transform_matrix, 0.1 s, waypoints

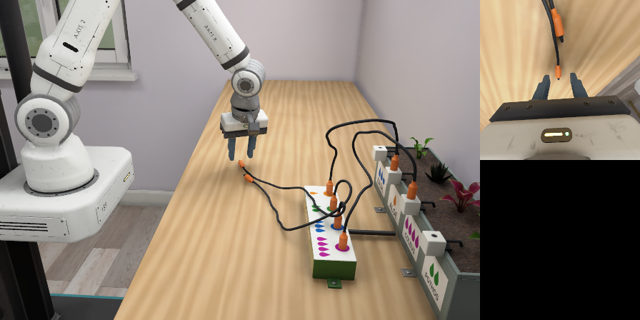R 469 163 40, -10 26 -96, -93 -37 0, 40. Base. Camera 544 -823 464, -7 91 -41, 100 8 0
matrix: 0.358 -0.928 -0.100 0.469 -0.892 -0.371 0.257 0.163 -0.275 -0.002 -0.961 0.040; gripper: 0.040
base: 0.000 0.000 0.000

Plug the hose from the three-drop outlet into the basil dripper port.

matrix: 0.358 -0.928 -0.100 0.470 -0.892 -0.372 0.256 0.163 -0.275 -0.003 -0.961 0.039; gripper: 0.032
